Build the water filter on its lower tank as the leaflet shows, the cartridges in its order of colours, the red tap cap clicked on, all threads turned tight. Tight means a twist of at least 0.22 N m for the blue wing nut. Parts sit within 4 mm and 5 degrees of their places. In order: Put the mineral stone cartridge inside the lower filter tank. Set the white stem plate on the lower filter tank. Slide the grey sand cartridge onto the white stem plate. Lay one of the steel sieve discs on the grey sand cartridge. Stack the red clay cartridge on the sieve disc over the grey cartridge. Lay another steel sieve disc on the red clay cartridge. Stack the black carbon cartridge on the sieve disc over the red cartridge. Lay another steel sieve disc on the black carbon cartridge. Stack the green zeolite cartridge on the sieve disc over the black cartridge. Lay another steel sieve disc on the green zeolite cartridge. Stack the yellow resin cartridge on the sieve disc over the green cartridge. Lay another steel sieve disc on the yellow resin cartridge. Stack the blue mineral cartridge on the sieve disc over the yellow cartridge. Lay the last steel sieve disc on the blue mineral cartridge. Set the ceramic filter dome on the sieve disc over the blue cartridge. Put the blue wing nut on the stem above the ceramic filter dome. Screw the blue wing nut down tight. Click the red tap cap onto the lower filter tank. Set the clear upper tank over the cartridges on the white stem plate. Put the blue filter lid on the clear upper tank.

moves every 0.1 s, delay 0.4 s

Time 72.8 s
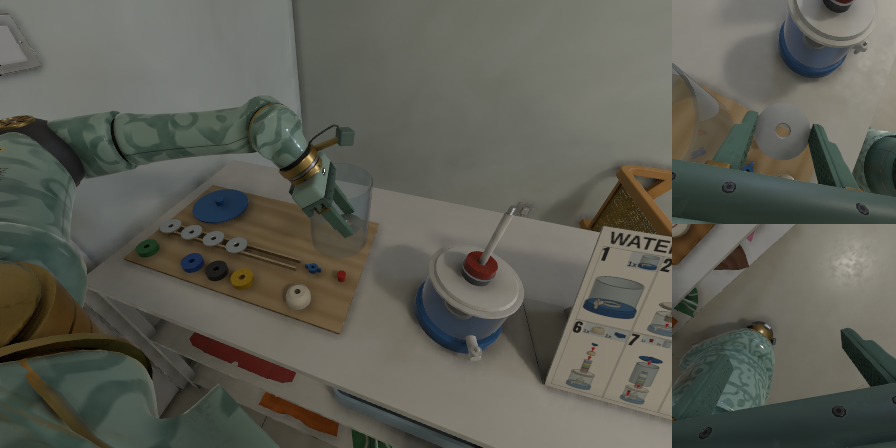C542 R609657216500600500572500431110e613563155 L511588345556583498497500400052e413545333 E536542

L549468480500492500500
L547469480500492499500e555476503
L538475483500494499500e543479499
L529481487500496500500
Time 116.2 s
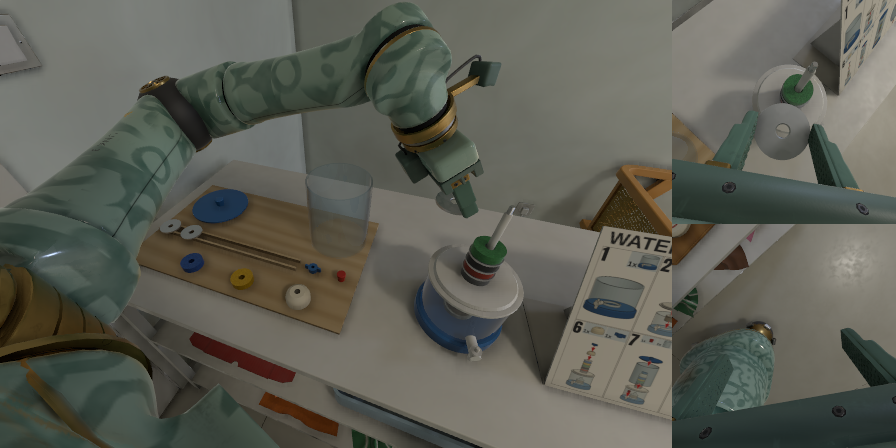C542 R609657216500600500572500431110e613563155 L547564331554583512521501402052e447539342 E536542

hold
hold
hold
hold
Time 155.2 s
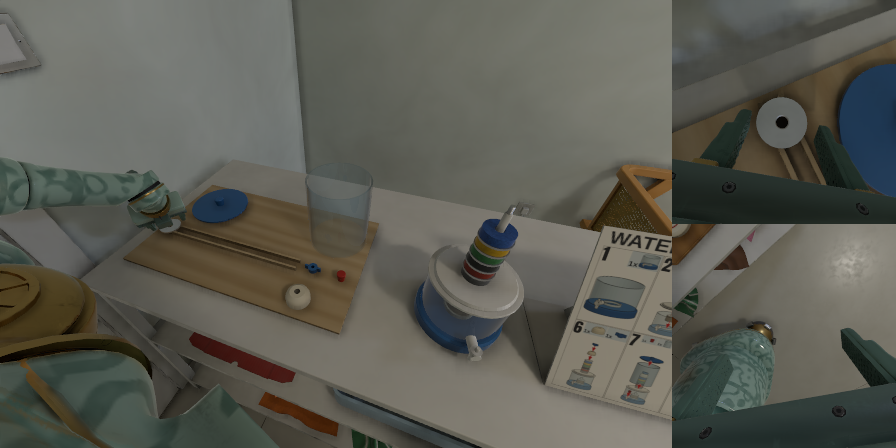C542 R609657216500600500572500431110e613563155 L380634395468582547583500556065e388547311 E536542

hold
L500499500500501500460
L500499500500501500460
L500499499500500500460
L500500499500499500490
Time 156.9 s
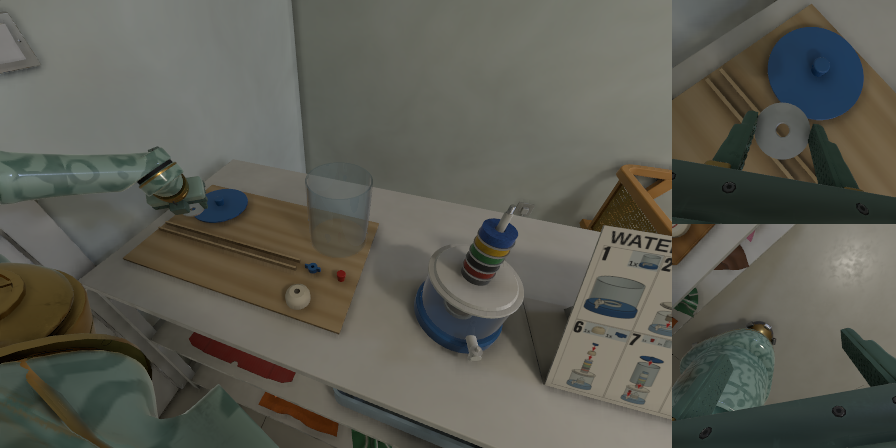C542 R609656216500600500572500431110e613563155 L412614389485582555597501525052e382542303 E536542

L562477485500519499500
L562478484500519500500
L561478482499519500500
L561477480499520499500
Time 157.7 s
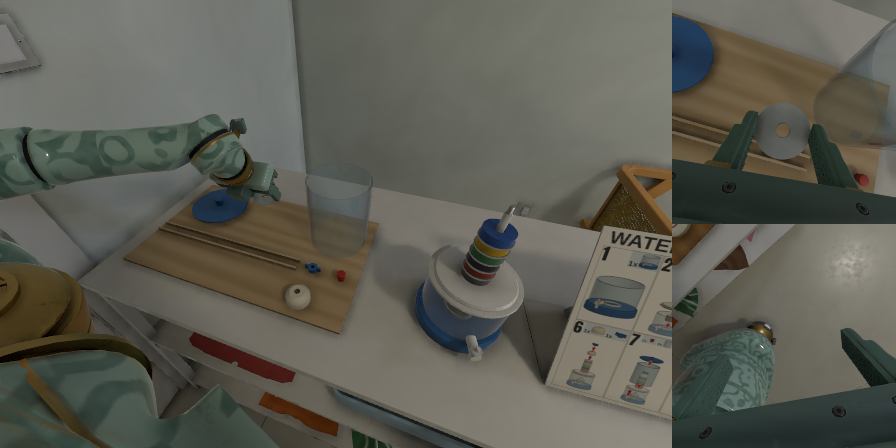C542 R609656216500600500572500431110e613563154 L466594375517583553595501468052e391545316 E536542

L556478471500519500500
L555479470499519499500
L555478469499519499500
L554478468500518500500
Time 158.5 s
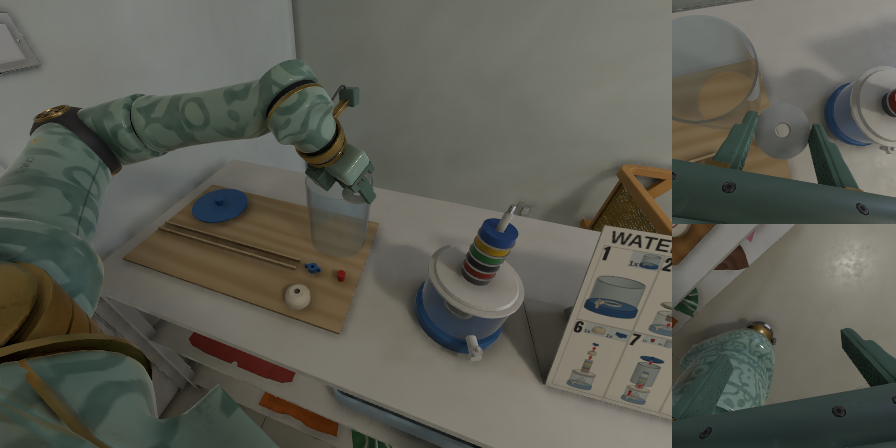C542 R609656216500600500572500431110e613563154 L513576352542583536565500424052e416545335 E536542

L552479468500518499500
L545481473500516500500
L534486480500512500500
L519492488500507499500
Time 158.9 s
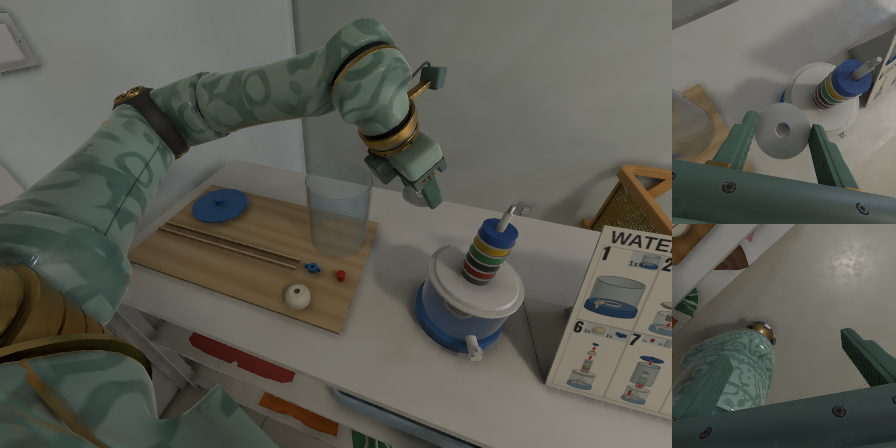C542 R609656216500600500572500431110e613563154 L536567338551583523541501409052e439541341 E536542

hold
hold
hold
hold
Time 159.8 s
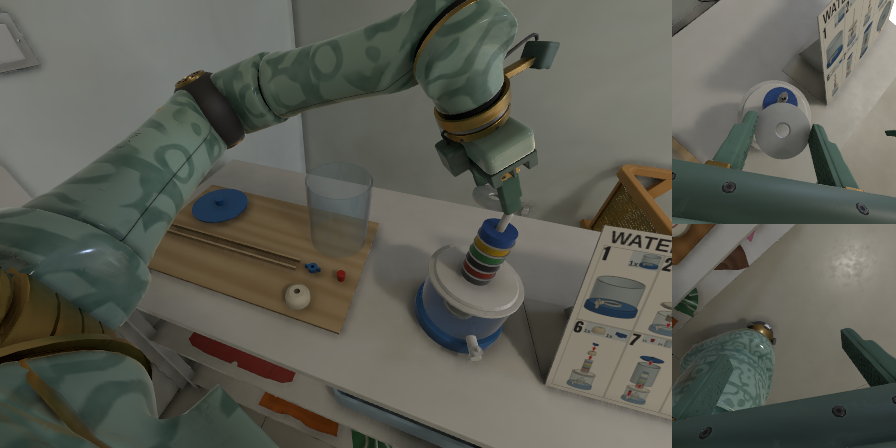C542 R609656216500600500572500431110e613563154 L555560327555583511520500402052e459537341 E536542

L512504503
L506508502
L502511501
L500513500
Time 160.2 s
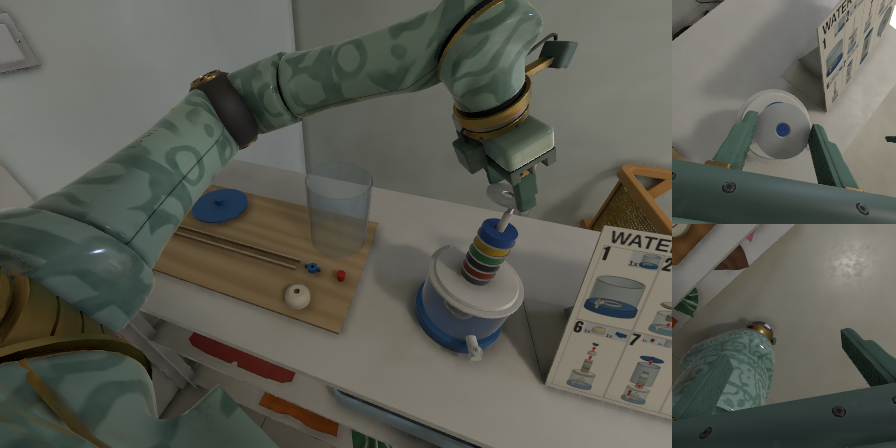C542 R609656216500600500572500431110e613563154 L561560329555583511520500402052e465537340 E536542

L499513500
L499514499
L499518499
L500520500
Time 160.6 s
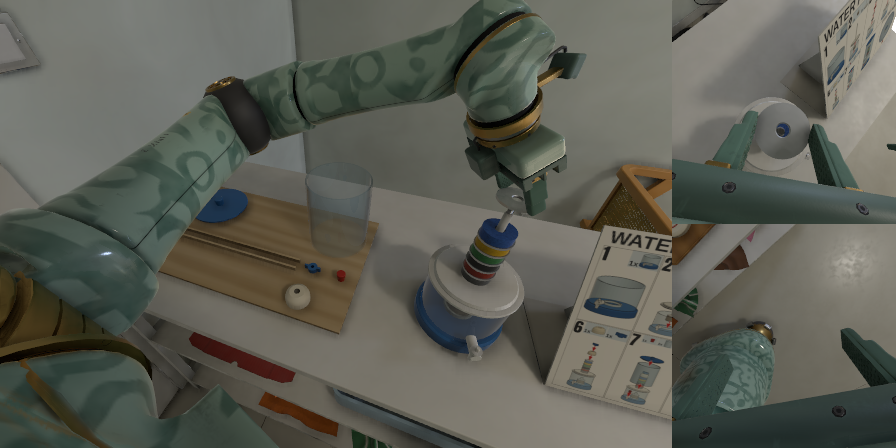C542 R609656216500600500572500431110e613563154 L565564330555583512521500402052e468539340 E536542

L500519500
L499514500
L499507499
hold
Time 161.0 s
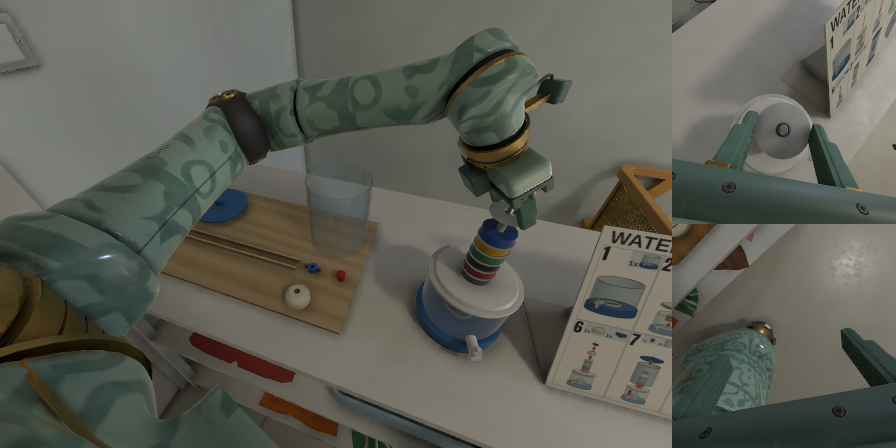C542 R609656216500600500572500431110e613563154 L565570330555583512521500402052e467543340 E536542

hold
hold
L500500500500500500513
hold
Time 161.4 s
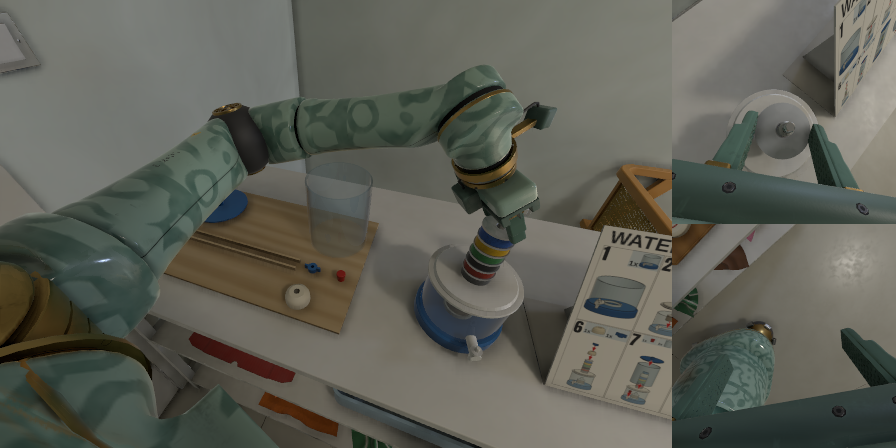C542 R609656216500600500572500431110e613563154 L565577330555583512521500402052e467547340 E536542

hold
hold
L493492499
L482479497
L468481498500502500500
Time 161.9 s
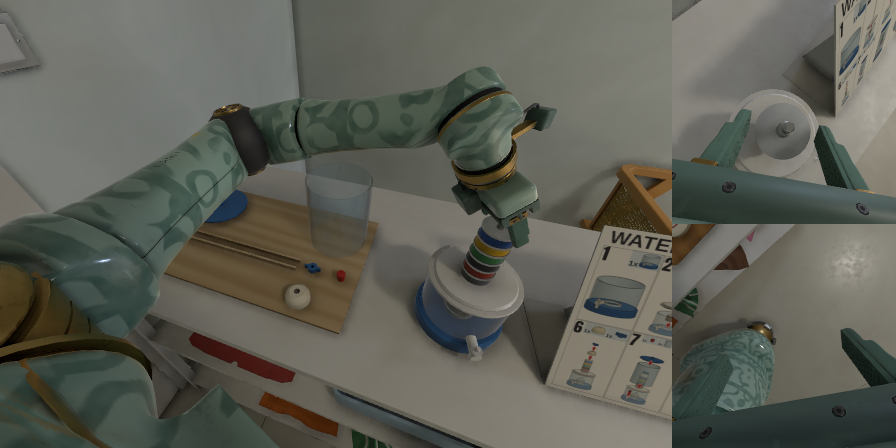C542 R609656216500600500572500431110e613563154 L565577330555583512521500402065e467547340 E536542

L454500500500504500500
L446519504499505500500
L446531506499506500500
L446536506500506500500
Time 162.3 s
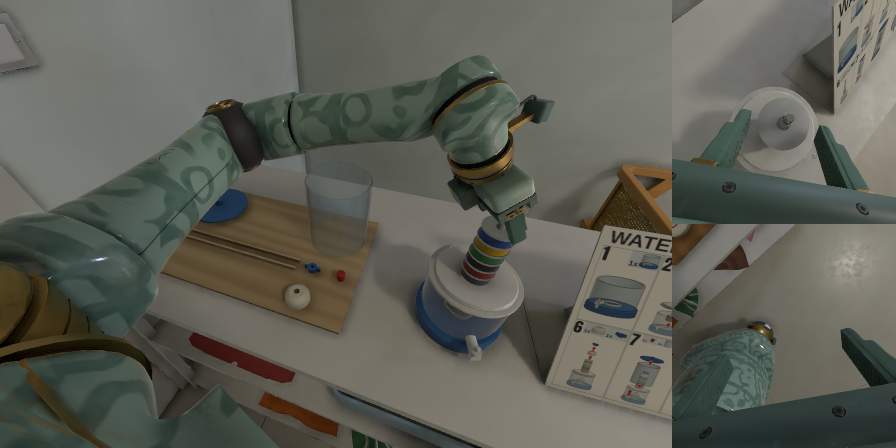C542 R609656216500600500572500431110e613563154 L560571330556582512520500402065e460544342 E536542

L446536506500506501500
L446537506500506501500
L447536506499506500500
L446537506499506500500
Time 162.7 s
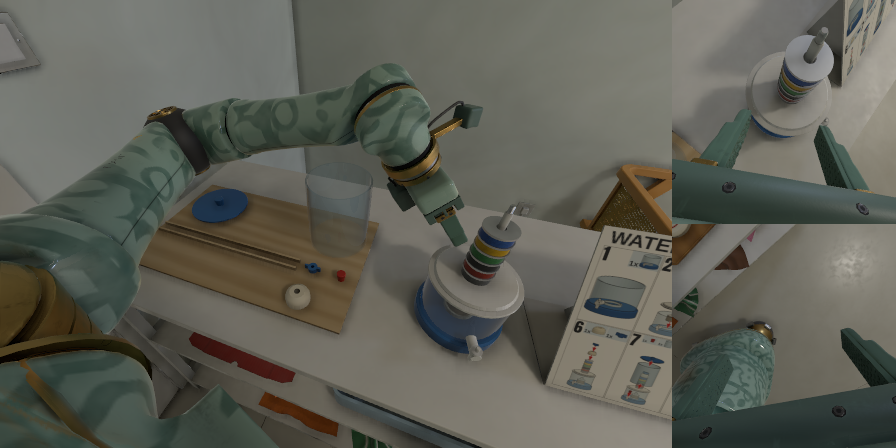C542 R609656216500600500572500431110e613563154 L538581331557582507513500401065e435551340 E536542

L446536506500506501500
L447536505500506501500
L447536506500505500500
L447536506500505500500
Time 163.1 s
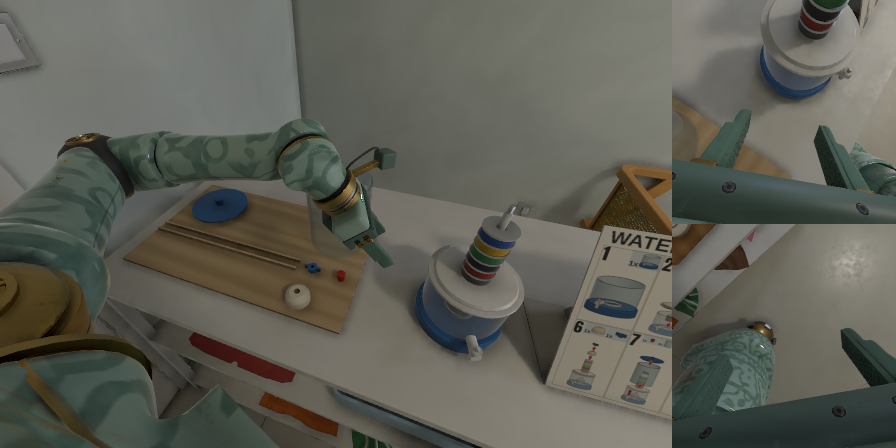C542 R609656216500600500572500431110e613563154 L518595334557582503505500400065e415554333 E536542

L447536506500506501500
L453532505500505501500
L463525504500504500500
L476516503500503500500
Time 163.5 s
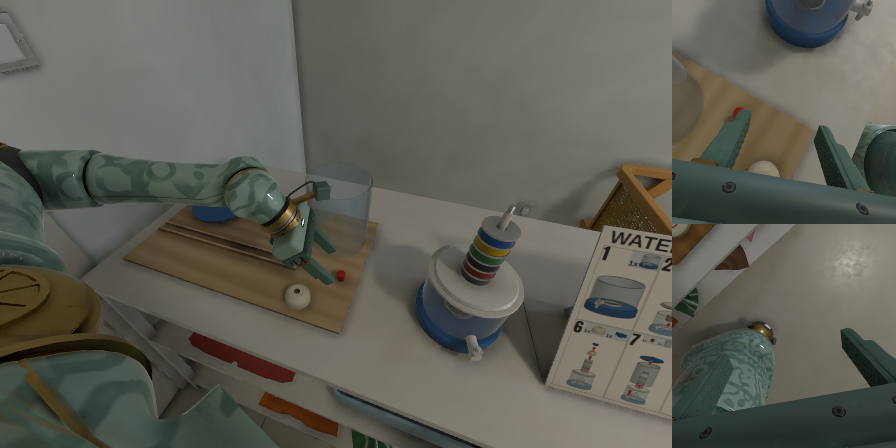C542 R609656216500600500572500431110e613563154 L494611336557582498496500400065e395550320 E536542

L489507501
hold
hold
hold
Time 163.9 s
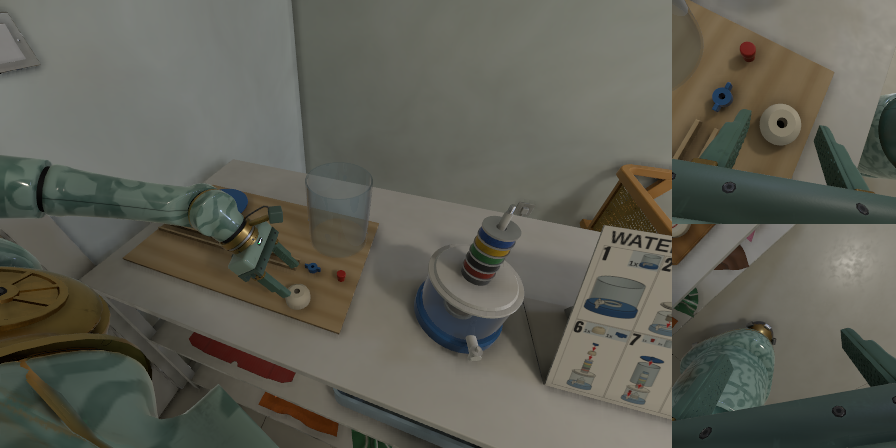C542 R609656216500600500572500431110e613563154 L473625339556582493488500401065e388544311 E536542

L506509498
L512518497
L513520497
L511517498
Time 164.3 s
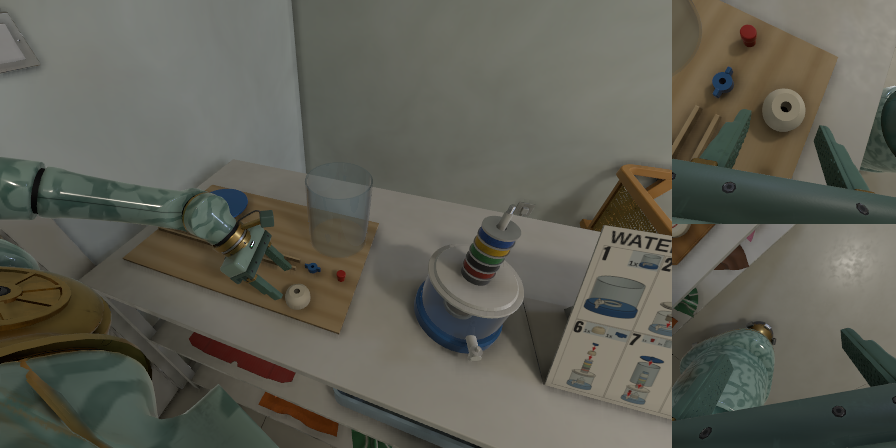C542 R609656216500600500572500431110e613563154 L471626339556582493488500401065e387544311 E536542

L510516498
L509514498
L506507499
L502502500
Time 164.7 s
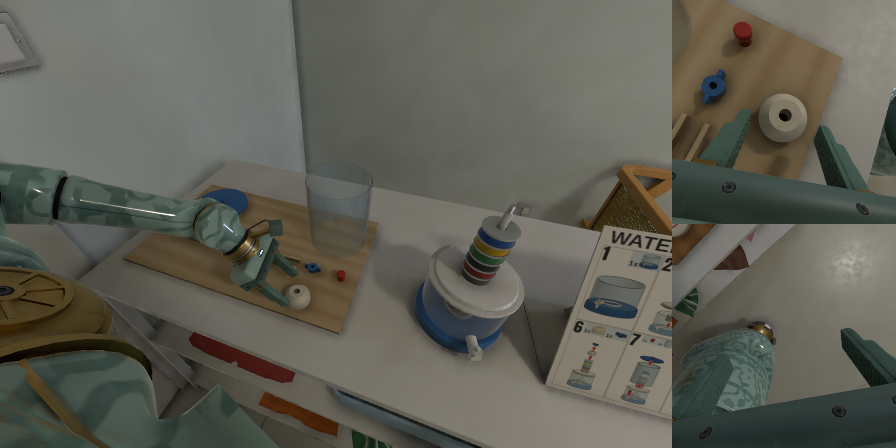C542 R609656216500600500572500431110e613563154 L475632338556582493488500401065e390548314 E536542

hold
hold
L499499500500501500460
L499499500500501500460
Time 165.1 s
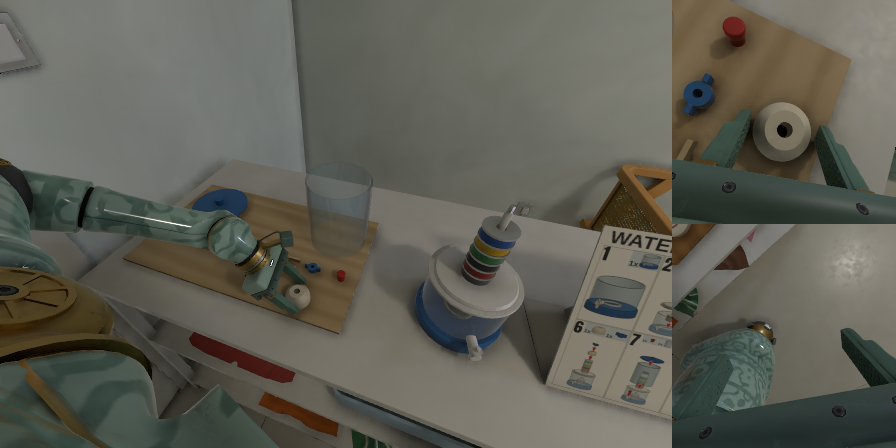C542 R609656216500600500572500431110e613563154 L479638337556583493488500401065e393553317 E536542

L500499500500500500460
L500500500500500500490
L501490499500500500490
L503473499500500500490
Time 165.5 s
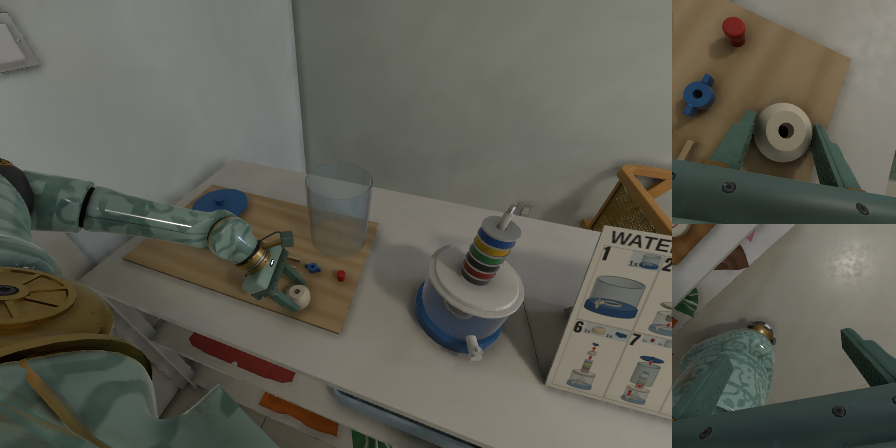C542 R609656216500600500572500431110e613563154 L479638338556583492487500401055e393553317 E536542

L513461498500499500500
L526456496500496500500
L537455494500495500500
L543456494500495500500e517504517
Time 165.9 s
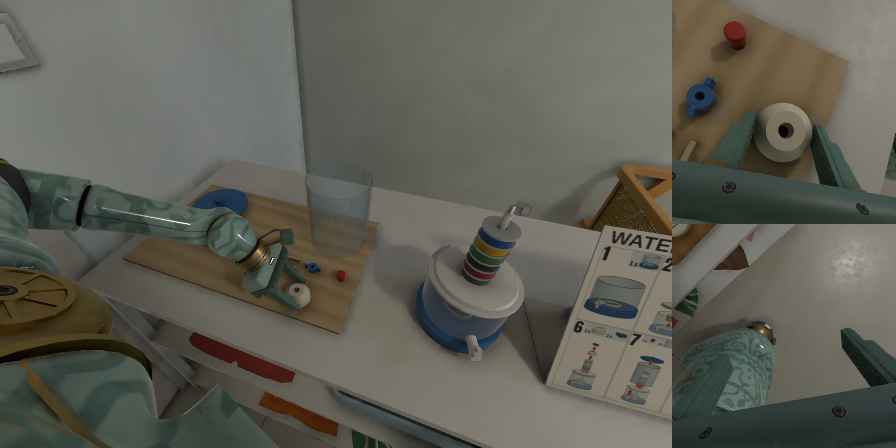C542 R609656216500600500572500431110e613563154 L479633337556583492487500401055e392551316 E536542

L545457494500494500500
L545457494500494500500
L544459493500494500500
L545457493500494499500
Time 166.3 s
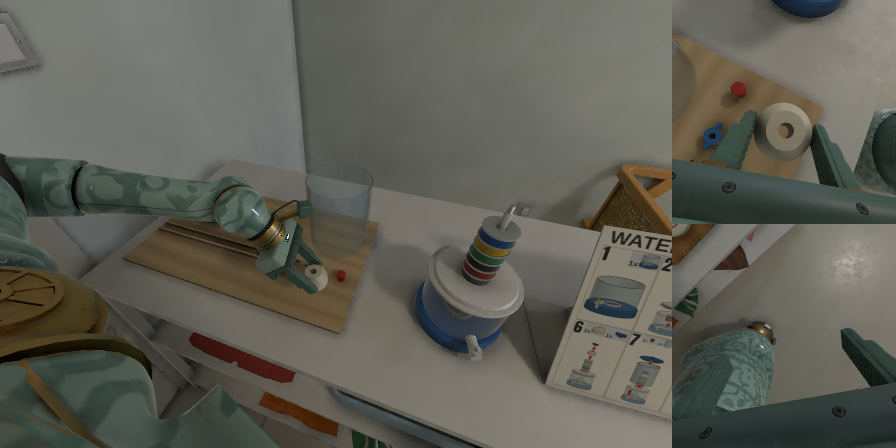C542 R609656216500600500572500431110e613563154 L491616336556583496493500400055e394550318 E536542

L546457493500494499500
L545458493500494500500
L545457493501495500500e554485521
L545457493501495500500e555480517
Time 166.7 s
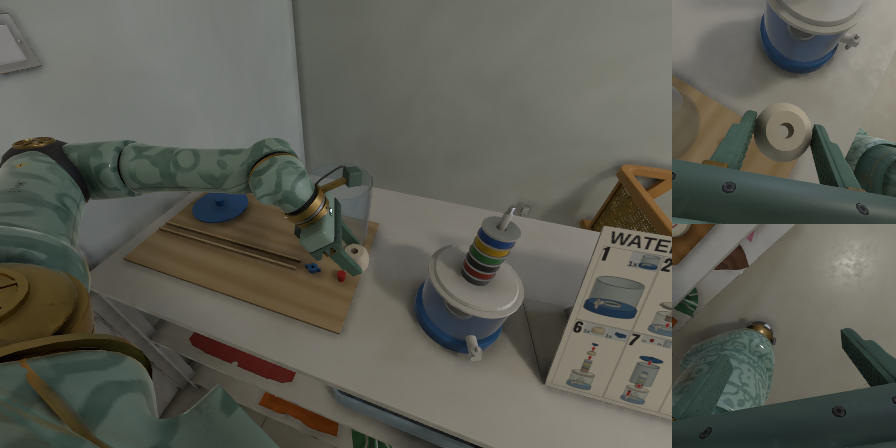C542 R609657216500600500572500431110e613563154 L511598333556583501502500400055e406553329 E536542

L545458493500494499500e555477511
L543459493500494499500e551476506
L539462494500495499500
L531470495501496500500
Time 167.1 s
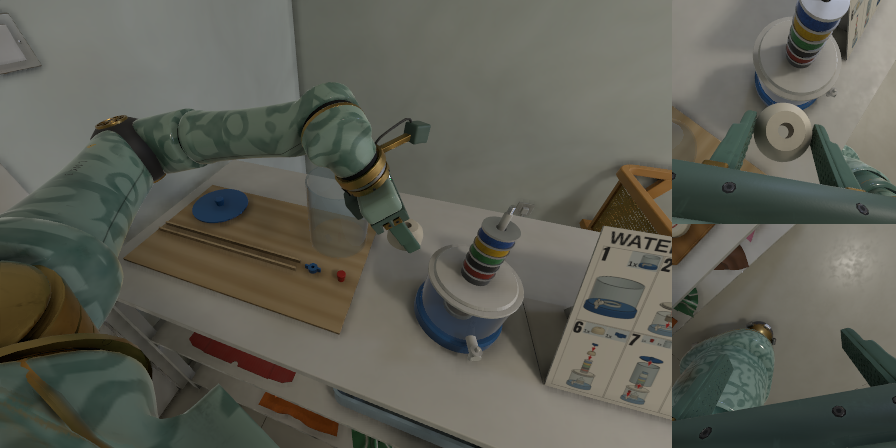C542 R609657216500600500572500431110e613563154 L531579330555583506510500401055e428550339 E536542

L519481497
L508492498500499499500
L501498499
hold
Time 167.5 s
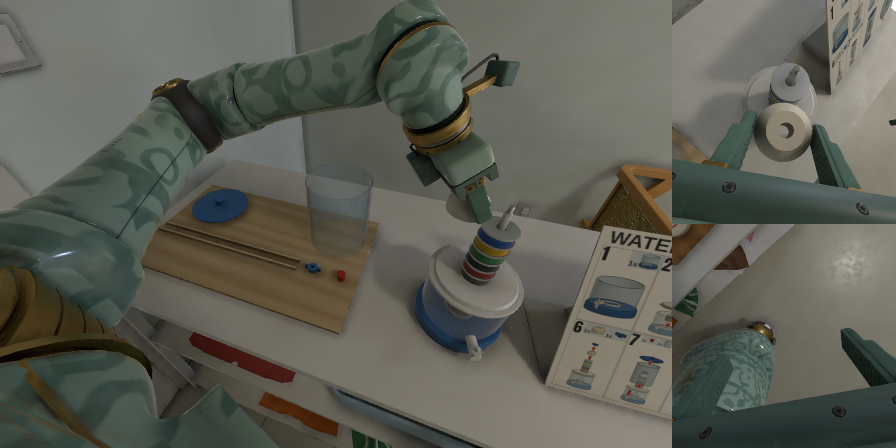C542 R609657216500600500572500431110e613563155 L549563328555583510519500402055e451539342 E536542

hold
hold
L511500503
L523500506
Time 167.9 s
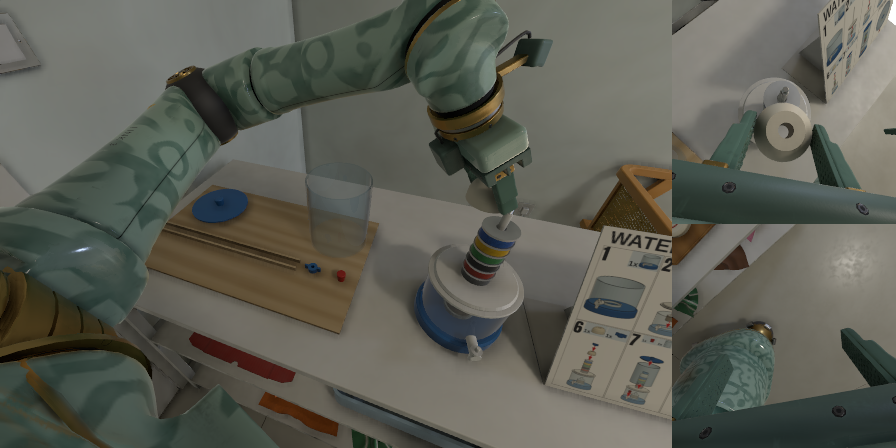C542 R609656216500600500572500431110e613563154 L553559327555583511520500402055e457536341 E536542

L528500506
L524500505
L516503504501500499500
L508508502
L503511501
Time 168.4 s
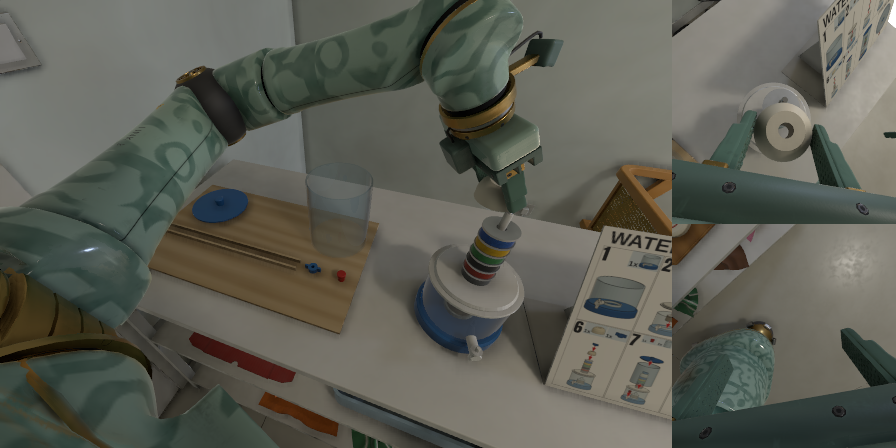C542 R609656216500600500572500431110e613563154 L559560329555583511520500402055e464536340 E536542

L501512500
L499513500
L499514500
L499516500
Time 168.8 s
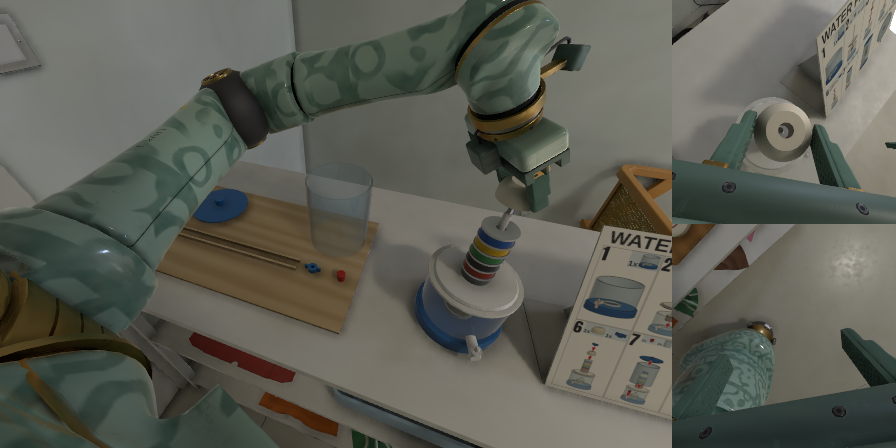C542 R609656216500600500572500431110e613563154 L565562330555583511520500402055e468537340 E536542

L499519499
L499518499
L500514500
L500507500
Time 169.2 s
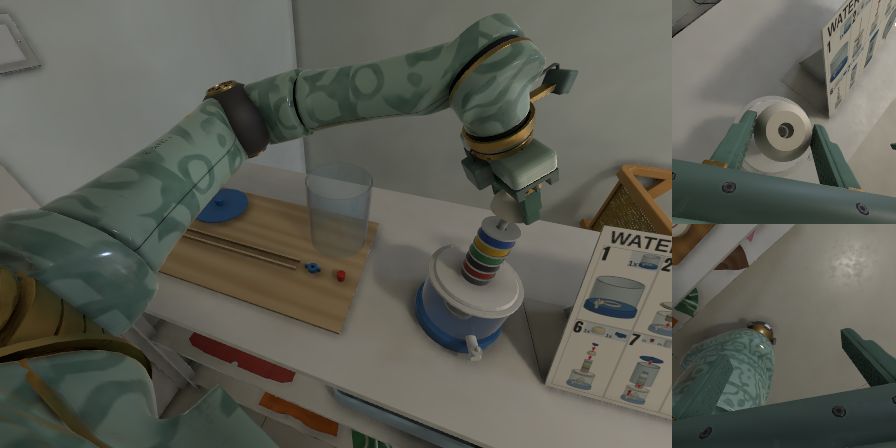C542 R609656216500600500572500431110e613563154 L566567331555583512520500402055e468540340 E536542

hold
hold
L500499500
hold
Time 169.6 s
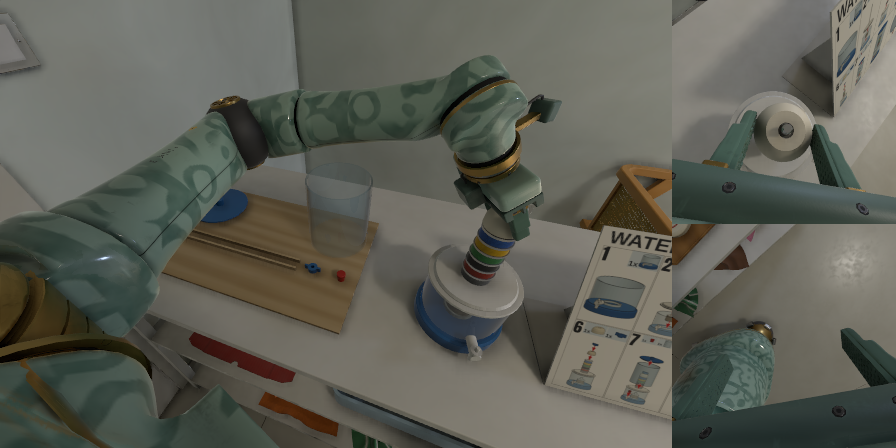C542 R609656216500600500572500431110e613563154 L566575331555583512520500402055e467544340 E536542

hold
hold
L499500499500500500510
L499500500500500500508
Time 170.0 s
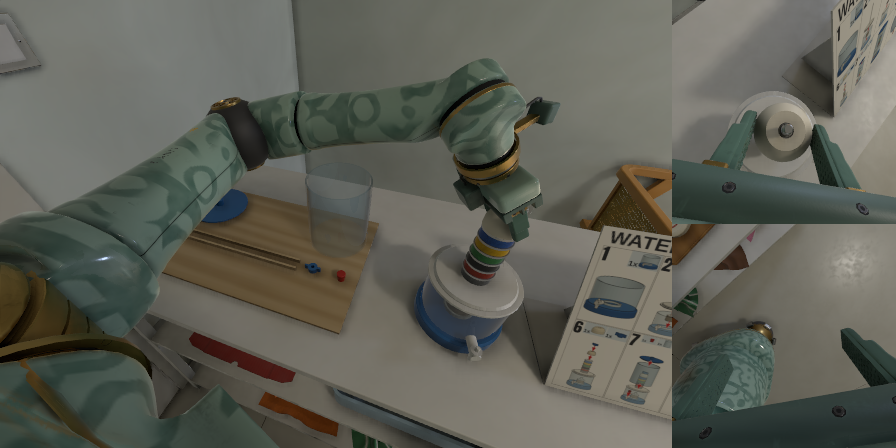C542 R609656216500600500572500431110e613563154 L566575331555583511520500402055e467545341 E536542

hold
L500499500
L500499499
L491491497
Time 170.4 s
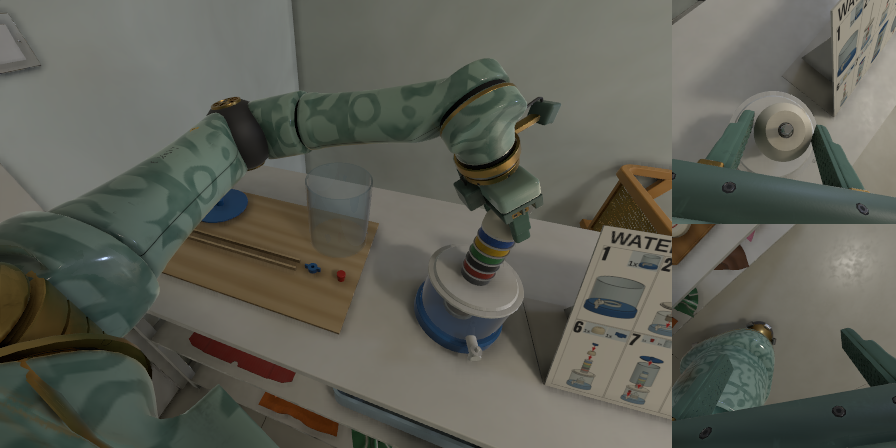C542 R609656216500600500572500431110e613563154 L565575331555583512520500402065e467545341 E536542

L479480496
L468484495505507503500
L461498494511516507500
L457514495514522510500
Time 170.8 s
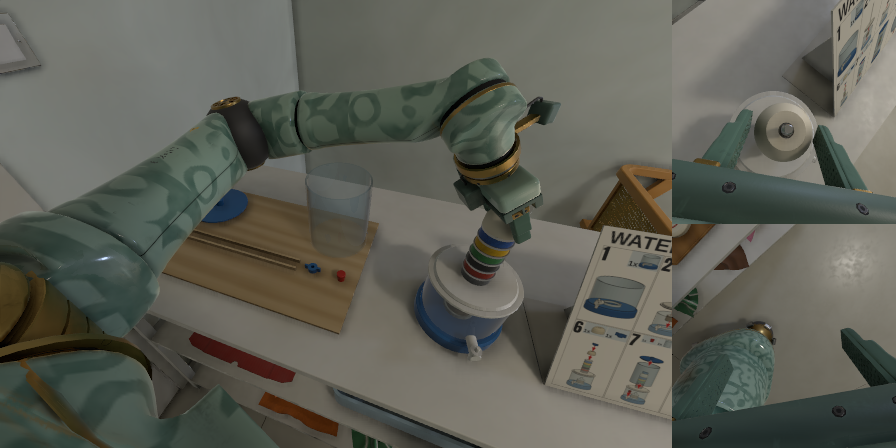C542 R609656216500600500572500431110e613563154 L565575330555583511520500402063e467544340 E536542

L455525496516525511500
L452532496517528513500
L450535497517531514500
L448537501516534515500
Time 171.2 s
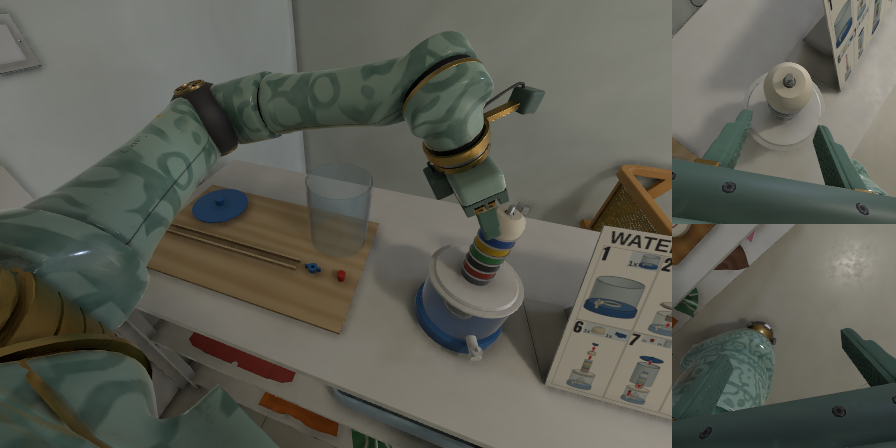C542 R609656216500600500572500431110e613563155 L551571328552585512505512401063e457540342 E536542

L446539506516536516500
L447540513515537517500
L449540519514537517500
L453539526513537517500
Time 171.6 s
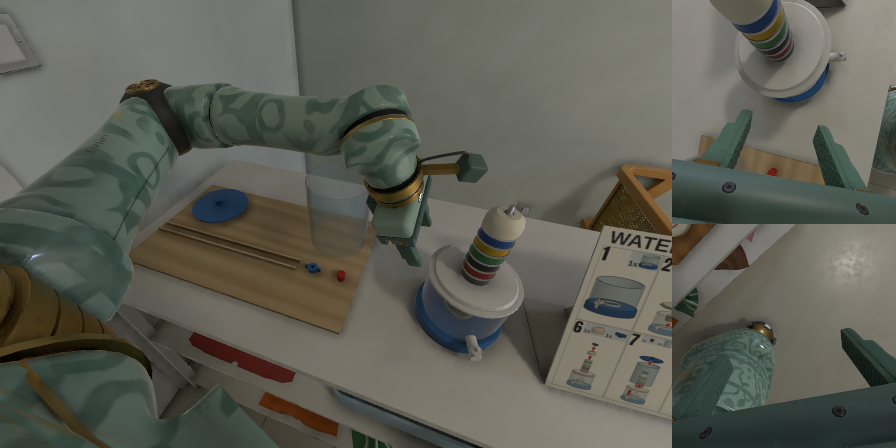C542 R609656216500600500572500431110e613563154 L530585327541590514459532415063e442540342 E536542

L457537532511537517500
L459536536509537517500
L461536538508536517500
L465532535507532515500
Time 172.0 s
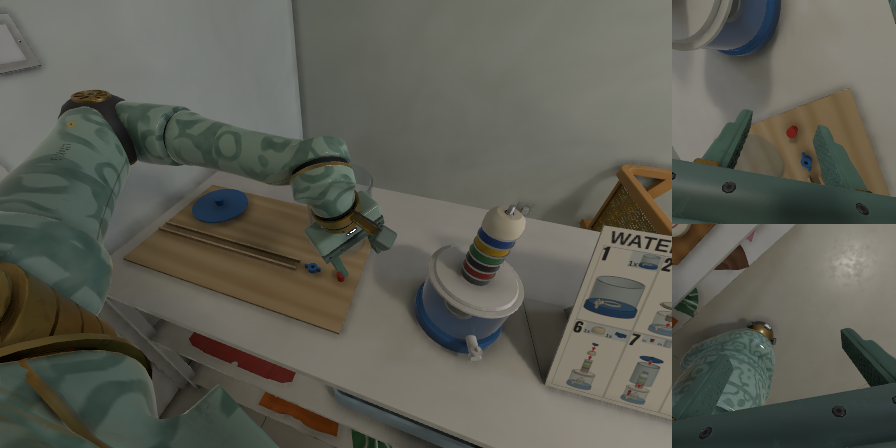C542 R609656216500600500572500431110e613563154 L506605335525595516411529465063e421542337 E536542

L470527530505528513500
L482516519503518508500
L493506508
L499500501
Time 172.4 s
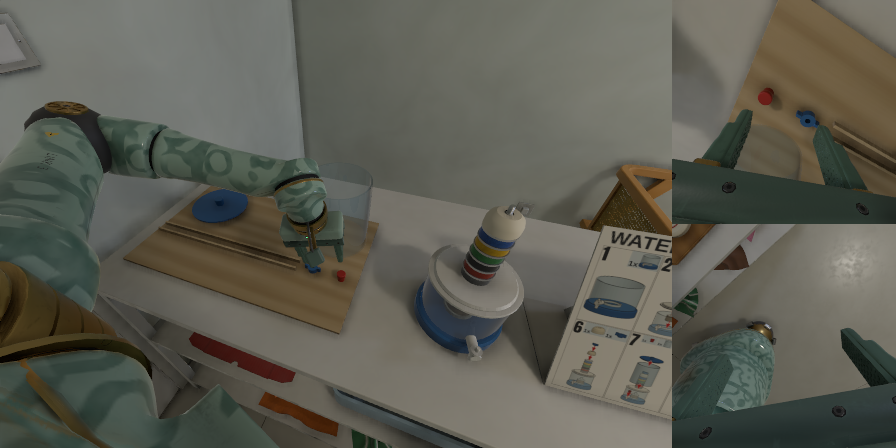C542 R609656216500600500572500431110e613563154 L490619349512598517401510513063e416544334 E536542

hold
L501499499500500500500
hold
L500503500500500500488
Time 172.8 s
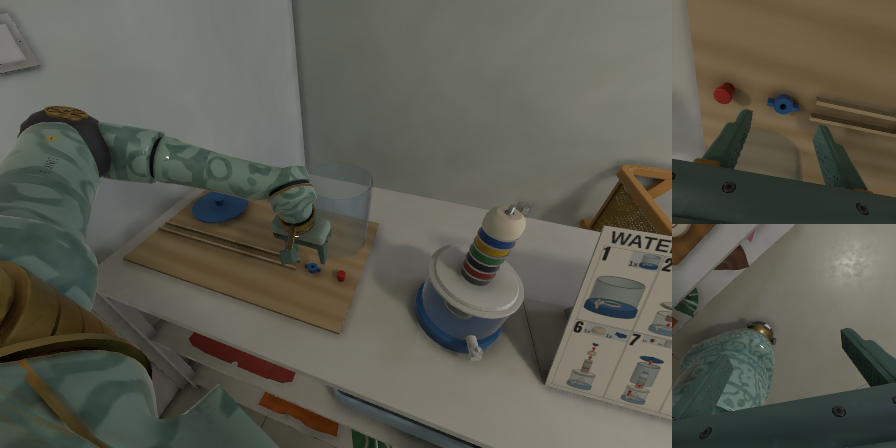C542 R609656216500600500572500431110e613563154 L484625356507598519406500534063e414545334 E536542

L501512502
L502521503
L502523503
L501521503e510505504
L501518503
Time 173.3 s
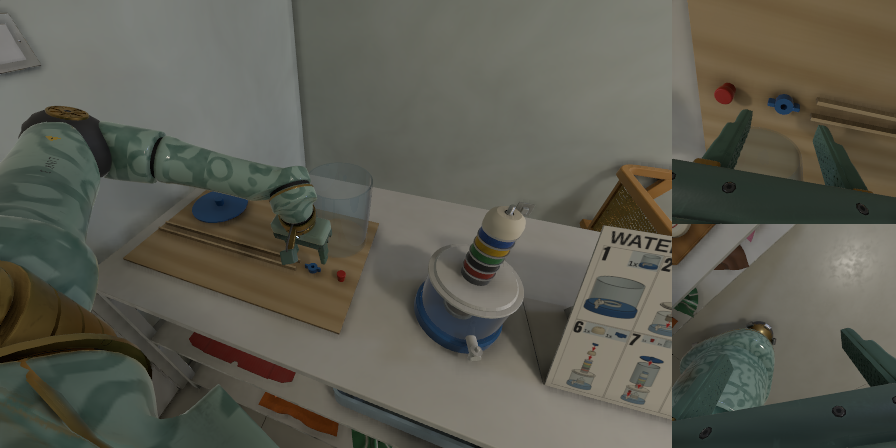C542 R609656216500600500572500431110e613563154 L484625356507598519406500534055e414545334 E536542

L501514502
L500508501
hold
hold
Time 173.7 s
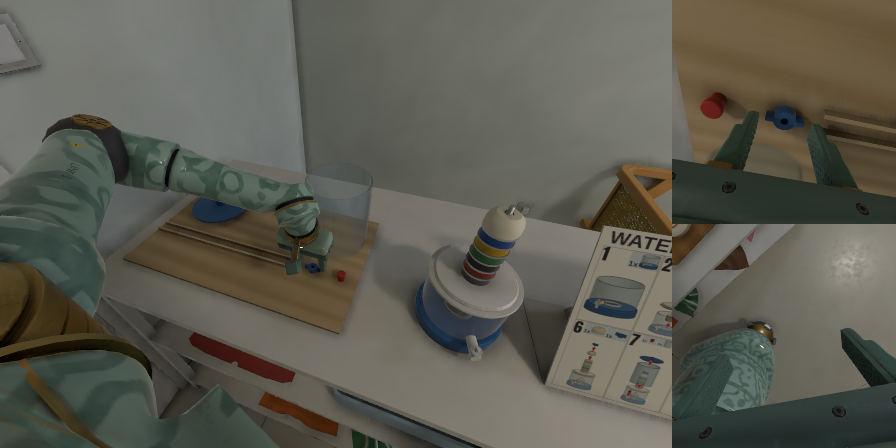C542 R609656216500600500572500431110e613563154 L485635357507598519406500534051e418548335 E536542

hold
hold
L500500500500500500460
L500500500500500500460
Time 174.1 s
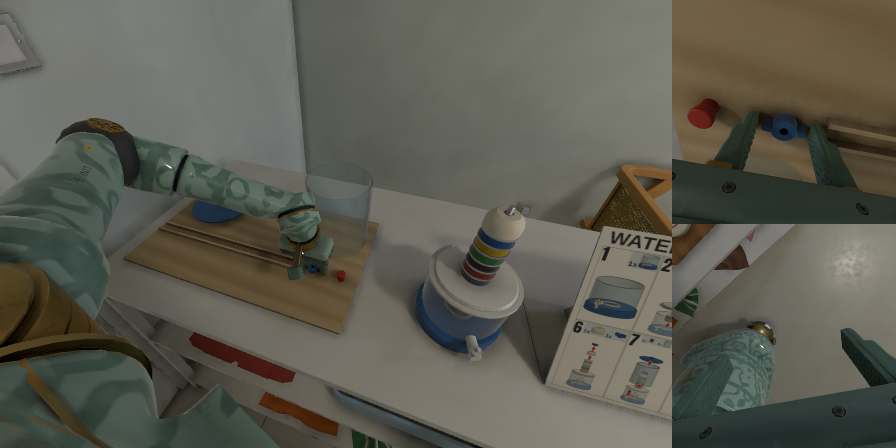C542 R609657216500600500572500431110e613563155 L485639358507598519406500534051e420550336 E536542

L500500499500500500460
L500499499500500500490
L501494500500500500490
L503477499500500500490
L507463497499493499500
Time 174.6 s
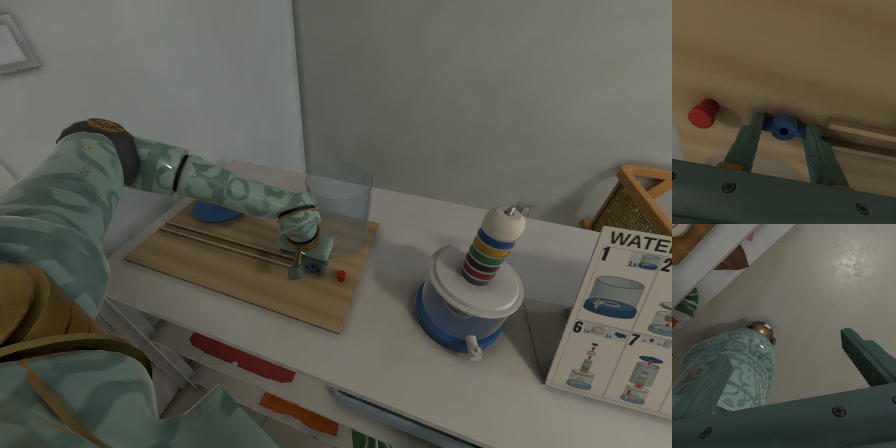C542 R609657216500600500572500431110e613563155 L485639358507598519406500534041e420550336 E536542

L515461494497473495500
L524465492494455491500
L529468490493447489500
L530469490493446490500
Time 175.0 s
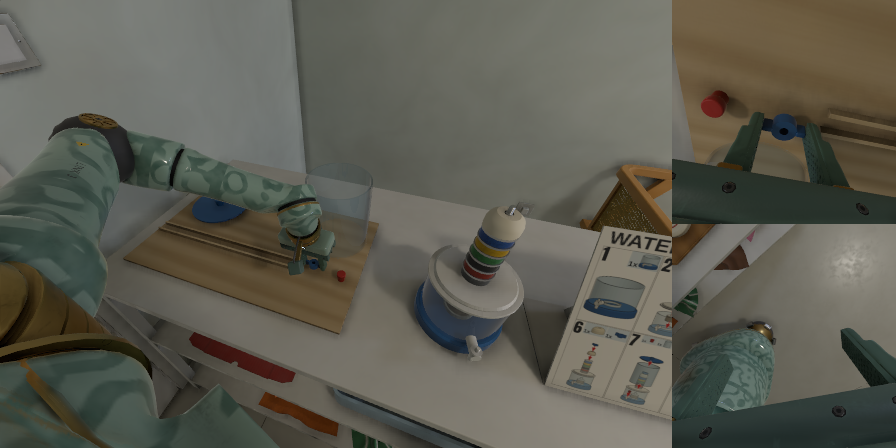C542 R609657216500600500572500431110e613563155 L487630357507598519405501530041e418547336 E536542

L531469489493446490500
L531469489493447490500e523493507
L531469489493447491500
L531468489492446491500
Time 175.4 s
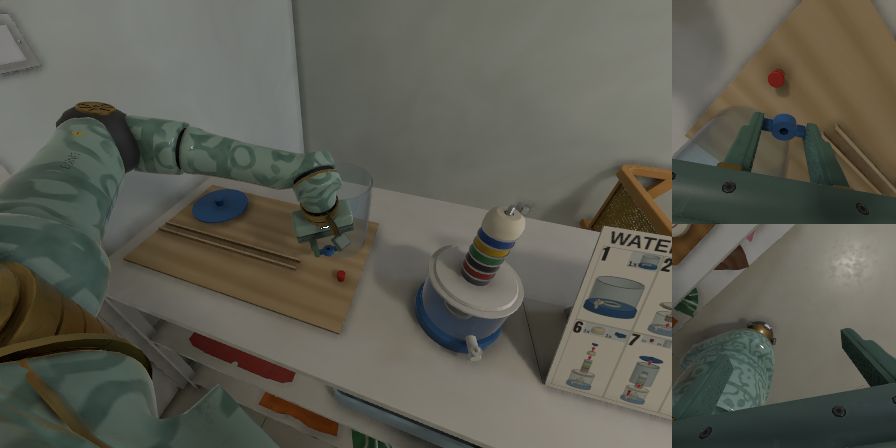C542 R609657216500600500572500431110e613563154 L497617354508598516407513466041e422545337 E536542

L531469489492446492500
L531469489491446492500
L531469489491446493500
L531470489491447493500
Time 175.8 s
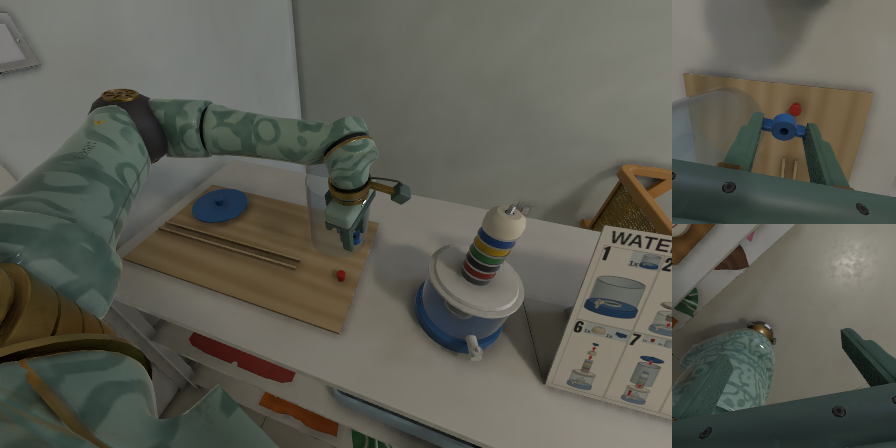C542 R609656216500600500572500431110e613563154 L512601349511599512472515405041e434542341 E536542

L531469489491446494500
L531469490490446494500
L531468490490446495500
L531468489490445496500
